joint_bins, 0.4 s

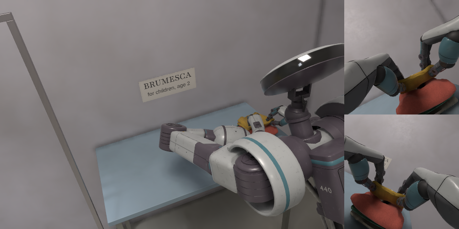R joints 98 90 -110 134 -54 -46 132, 596 -333 118, 72 21 -66, 67 2 74, 3, tips 23 44 154, 32 68 156, 6 67 156. L joints 106 12 -113 120 -18 -92 113, 616 -227 116, 67 -32 -66, -66 14 -74, 2, tips 20 -44 153, 27 -66 154, 7 -66 156. Torso joints 420. Base. Camera -385 609 1030, 80 -30 -53, -42 -90 -13

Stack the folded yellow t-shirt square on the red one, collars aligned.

127 128 127 128 126 127 129 0 128 128 128 128 128 128 128 128 128 124 129 131 128 125 129 125 0 128 128 128 128 128 128 128 128 128 128 128 128 128
